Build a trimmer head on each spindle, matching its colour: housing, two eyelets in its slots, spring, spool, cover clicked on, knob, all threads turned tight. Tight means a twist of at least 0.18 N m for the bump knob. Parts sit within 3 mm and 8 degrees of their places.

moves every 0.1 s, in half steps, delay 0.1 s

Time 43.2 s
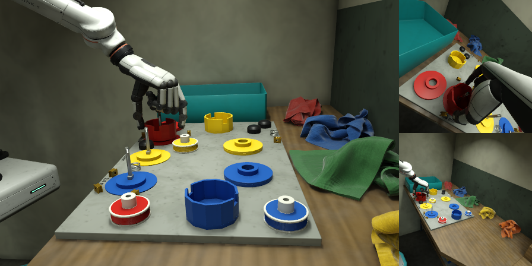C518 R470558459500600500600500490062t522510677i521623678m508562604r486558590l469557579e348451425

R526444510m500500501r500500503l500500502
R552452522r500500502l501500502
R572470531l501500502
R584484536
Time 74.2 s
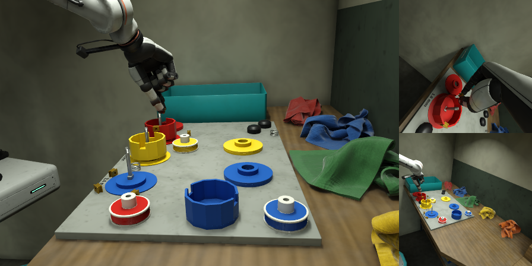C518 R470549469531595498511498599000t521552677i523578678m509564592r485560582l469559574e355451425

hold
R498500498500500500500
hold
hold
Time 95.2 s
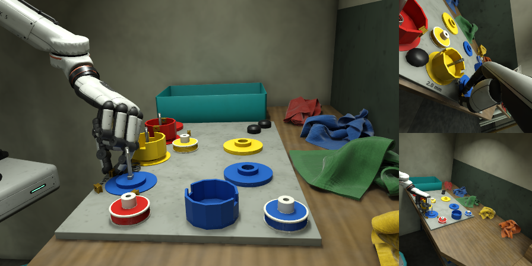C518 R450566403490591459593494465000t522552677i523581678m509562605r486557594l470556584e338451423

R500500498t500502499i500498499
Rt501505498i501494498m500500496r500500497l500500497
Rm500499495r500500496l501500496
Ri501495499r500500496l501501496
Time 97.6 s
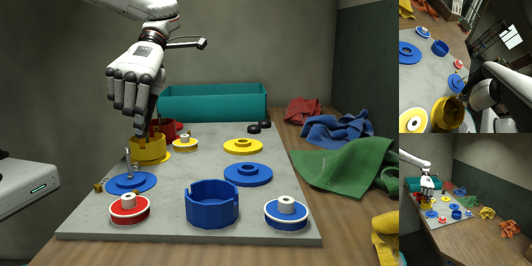C518 R465549416482598491483488402000t521553676i523579678m509564592r486560582l469559574e381458432

R498500498500500500500t501504499i500496499m500499501r500499501l501499501
Rm500499502r500499502l501499502
Rm500499503r500499503
Rl501500502
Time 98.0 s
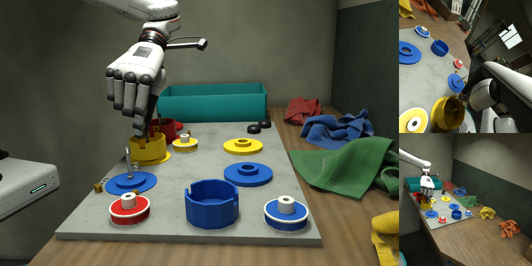C518 R464550416482598491482488402000t522553677i523580679m509563594r486559584l469558576e381458433

hold
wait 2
R498500498498500500500
R496504499
R496506501
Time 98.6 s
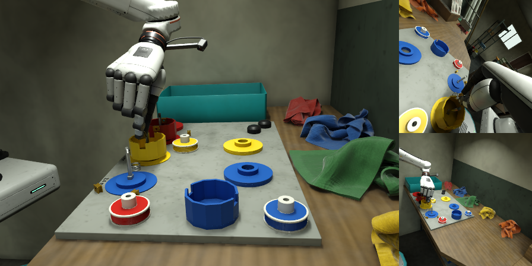C518 R464550416482598490482487402000t522553677i523580679m509562595r486559585l470558577e382458433

R498504500
R498506498
R498508498m500500501
R498506498
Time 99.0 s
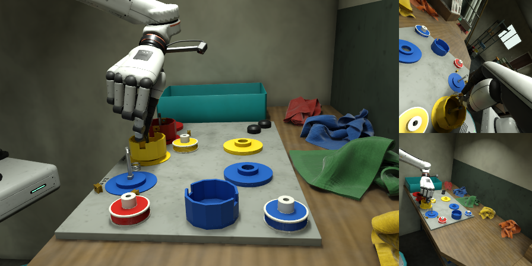C518 R464552416482598490482487402000t522553677i523580679m509562596r486559585l470558577e382458433

R498502498
R496500499
R496500499
R496500499500500502500
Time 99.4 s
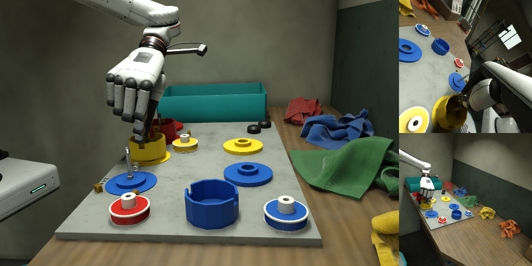C518 R464552416482598490482487402000t522553677i523580679m509562596r486559585l470558577e382458433

R498500500501500506500
R502500500502500514500
R506502497503500522500
R510506496502500526500
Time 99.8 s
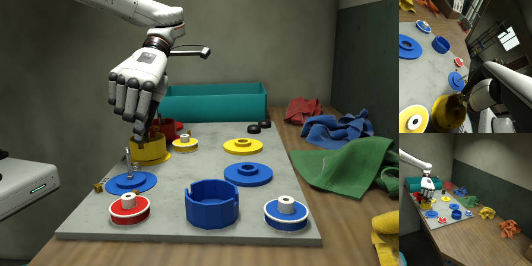C518 R464553416472596492484487402000t522553677i523580679m509562596r486559585l470558577e387461434

R510508496502500526500
R508508497503500520500i501495498
R504504497502500512500t501505499i501494498m500500499
R500500498501500506500m500500498r500500499l500500499
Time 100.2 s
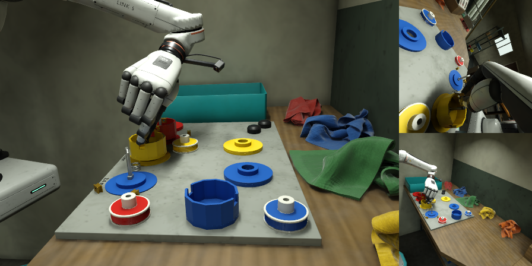C518 R465554416458590493486486402000t521553677i523580678m509562596r486559585l470558577e396466434

Rt501506499i501493498m500500497r500501498l500500498
Rr500501497l500501498
Rm500501498
Rm500501498r500500498l501501499
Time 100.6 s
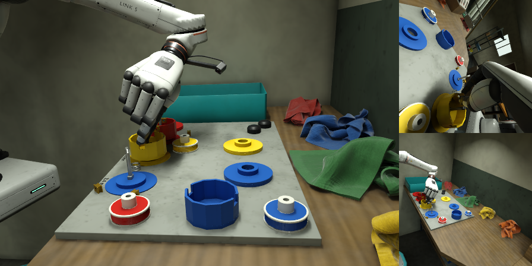C518 R465554416457590493486486402000t521553677i523579678m510563594r486560583l469558575e397467434

hold
R498498500
R498488500
R502476498i501494498
R519470489t501504499i501496499m500499501r500500501l500499501
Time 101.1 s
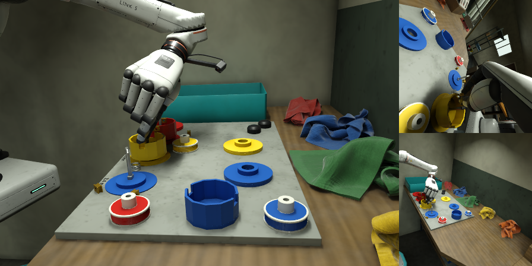C518 R466552416457590493486486402000t522553677i523579678m510564592r486560582l470559574e397466435

R536474482500498500500m499499503r500499502l500499502
R551492476r500499503
R557512475500498500500m500500503l501499502
R555528475500496500500t500505498i500495498m500500501
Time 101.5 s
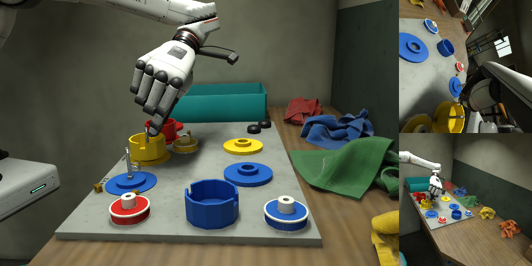C518 R475549412457590493487486402000t522553677i523580679m509563595r486559584l469558576e401470434

R549536476t500506498i500494498r499500499l501500500
R538548482t501507498i501492498m500500498r499501498l500501499
R526554488m500500497l500501498
R513548492499498496500r500501498
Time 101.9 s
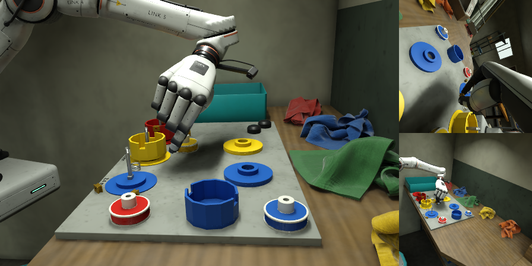C518 R485558408456589492489486402000t522553677i523579679m509563595r485559584l469558576e411479433

R502532498m500500498r500501498l501501498
R496518501
R498506500
Rt500506498i500495498l500499500
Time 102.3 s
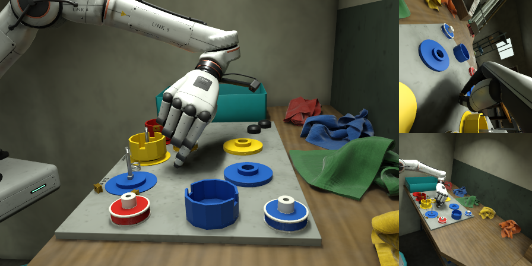C518 R486565407457590491489486402000t522552677i523579679m509563592r486560582l469559574e414481433

Rt500505499i500496499m500500502r500499502l500499502
Rm500500503
Rr500499503l501499503
Ri501495498m500500502
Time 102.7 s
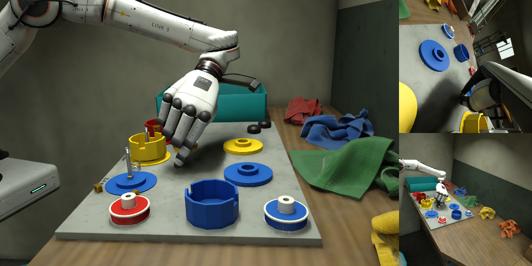C518 R486565407458590492489486402000t521552677i523580679m509563595r486559584l469558576e414481433

hold
hold
hold
R498500498
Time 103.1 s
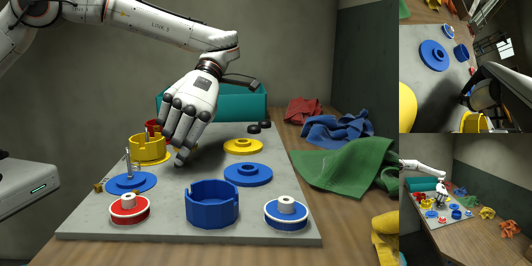C518 R486565407458590492489486402000t521552677i523579678m509563596r486559585l469557577e414481433

R496502499500500502500
R496502499
R496502499
hold
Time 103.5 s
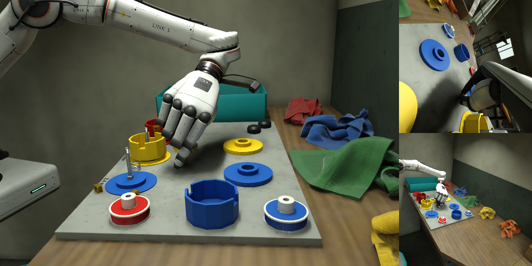C518 R486565407457590492489486402000t521552677i523579678m509563596r486559585l469557577e414482433

R496504499t501506498i501494498
hold
Rt502507498i501493498m500500499r500500499l501501499
Rm500500497r500501498l501501498
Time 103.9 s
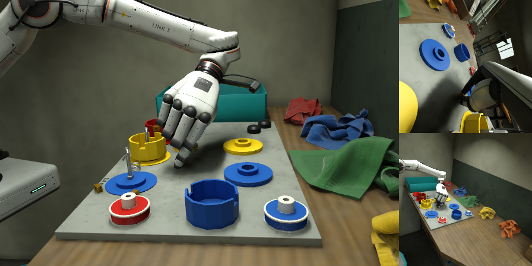C518 R486565407457590492489486402000t521553677i523579678m509563596r486559585l469557577e414482433

Rr500501497
Rm500500497l500501498
Rr500501498
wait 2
R496502499t501504499i501496499
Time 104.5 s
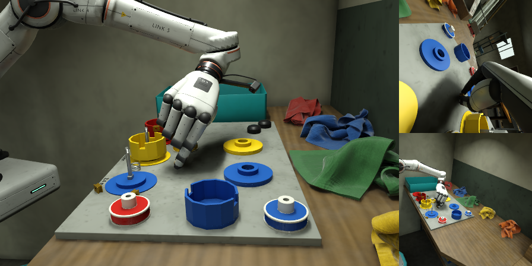C518 R486565407457590492489486402000t521553677i523579678m509563592r486560582l469559574e414482433

R496500499500498500500t500501500i500499500
Rt500499500i500501500
R496500499t500498500i500501500
Rt500497500i500502500
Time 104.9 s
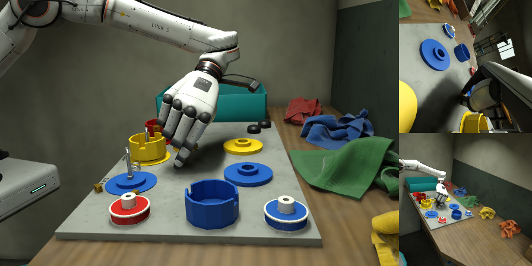C518 R486565407457590492490486401000t521552677i523581679m509563592r486560582l469559574e414481433

Rt500496500i500503499
Rt500493500i499506499m500498504r500499503l500499502
Ri499504499m500498506l499500504
Rt500493500m500497506r500496506l501498507
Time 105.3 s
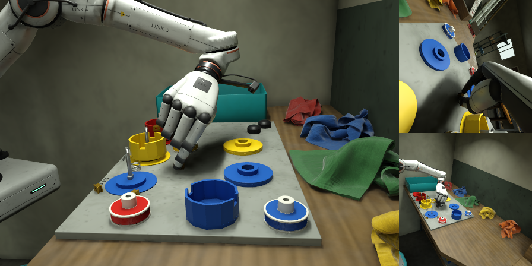C518 R486565407457590492490486401002t521550676i523585678m509562594r486560584l469558576e414481433

R498498500t501494501m500498505r500497506l501499504
R498494500m500499504l501499503
R498488498t501496501r500500503l500500502
R498480498t501499501m499501503r500500503l500500502
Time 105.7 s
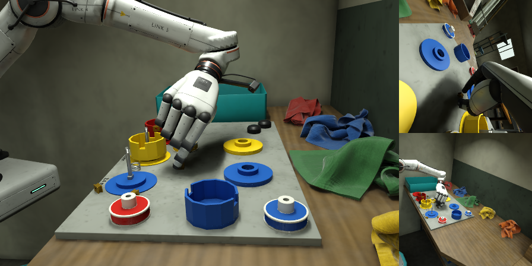C518 R486565407457590492490486401007t521544677i522586678m510559601r486556590l469557581e414481433

R498474498t500503500l500500502
R498472498t500504500m500501502r500501502l501499501
R498472498m500501502r500501502l501499501
R498478500m500501502l501499501
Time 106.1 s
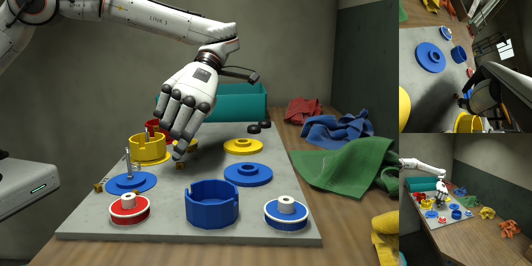C518 R486559407457590492490486401005t522546677i522586678m509560603r486557593l469556584e413480433

R498484500m500501502
R498490498
R498494498
hold
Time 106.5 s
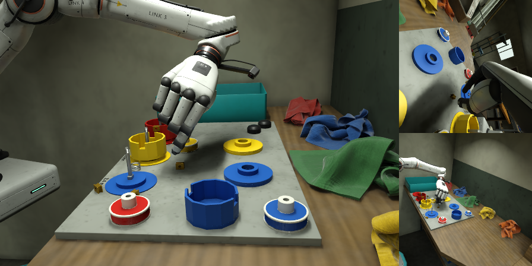C518 R486557407457590492490486401005t522547677i522586678m509561605r486557594l470556584e412479433

hold
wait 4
R499498496506500499500
R501496494514498498500
R501496492518498497500
